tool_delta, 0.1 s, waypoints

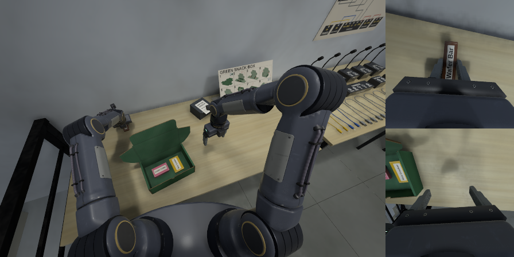R 109 635 428, 0 100 0, 88 0 48, 97. L -457 780 643, -22 87 45, 90 0 44, 33. Base. Head -5 52. Camera 798, 0 79 61, 100 0 0

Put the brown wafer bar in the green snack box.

R500501500 L526500456500499500492 B500500500 E503501
